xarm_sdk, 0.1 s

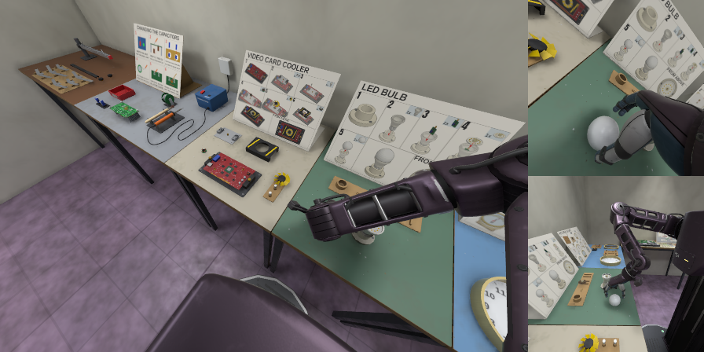R 389 4 44, 0 0 -100, 98 -19 0, 66, tips 12 -1 104, 20 77 106, 5 79 105, -8 34 56, -18 33 50. Base. Camera 114 39 549, 50 32 -80, 54 -84 0
arm.set_servo_cartesian([388.9, 3.8, 44.5, -179.9, 0.2, 78.9])
arm.set_gripper_position(697)
arm.move_thumb(12.5, -1.1, 104.4)
arm.move_index(19.7, 76.7, 105.6)
arm.move_middle(5.0, 78.5, 105.3)
arm.move_ring(-8.4, 33.7, 55.6)
arm.move_little(-17.9, 33.3, 49.7)
base.move(0.0, 0.0, 0.0)

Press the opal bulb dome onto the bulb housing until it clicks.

arm.set_servo_cartesian([388.3, 3.5, 25.1, -180.1, 0.0, 78.9])
arm.set_gripper_position(551)
arm.move_thumb(13.5, 13.9, 105.4)
arm.move_index(19.7, 72.7, 106.6)
arm.move_middle(5.0, 71.5, 105.3)
arm.move_ring(-8.4, 33.7, 54.6)
arm.move_little(-17.4, 33.4, 49.0)
base.move(-0.1, -0.1, 0.0)
